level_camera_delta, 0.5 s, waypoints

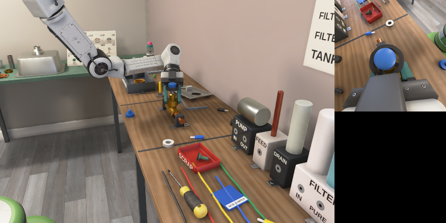R 16 417 1031, 0 71 -71, -100 0 0, 45. Camera 497, -1 41 91, 100 1 0

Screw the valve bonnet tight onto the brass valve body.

R499501500500500500512
